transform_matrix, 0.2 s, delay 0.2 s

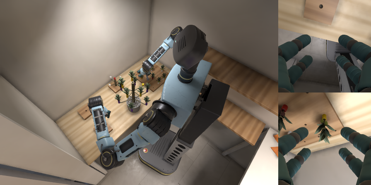R 429 -316 147, 30 -30 -91, 70 71 0, 46, tips 19 -31 131, 19 31 131, -19 31 131, -19 -31 131. L 430 244 244, 0 0 -100, 0 -100 0, 39, tips 19 28 131, 19 -28 131, -19 -28 131, -19 28 131. Base. Camera 16 495 1201, 27 -49 -83, -87 -50 1
right matrix: -0.647 0.700 0.301 0.429 0.633 0.714 -0.299 -0.316 -0.424 -0.003 -0.906 0.147; gripper: 0.046; thumb: 0.019 -0.031 0.131; index: 0.019 0.031 0.131; middle: -0.019 0.031 0.131; ring: -0.019 -0.031 0.131
left matrix: 1.000 0.000 -0.002 0.430 0.000 -1.000 0.000 0.244 -0.002 0.000 -1.000 0.244; gripper: 0.039; thumb: 0.019 0.028 0.131; index: 0.019 -0.028 0.131; middle: -0.019 -0.028 0.131; ring: -0.019 0.028 0.131
base: 0.000 0.000 0.000

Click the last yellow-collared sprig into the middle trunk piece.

right matrix: -0.648 0.700 0.301 0.452 0.633 0.714 -0.298 -0.340 -0.423 -0.003 -0.906 0.124; thumb: 0.019 -0.031 0.132; index: 0.019 0.031 0.132
left matrix: 1.000 0.000 -0.003 0.430 0.000 -1.000 0.000 0.244 -0.003 0.000 -1.000 0.244; index: 0.019 -0.028 0.132; middle: -0.019 -0.028 0.132
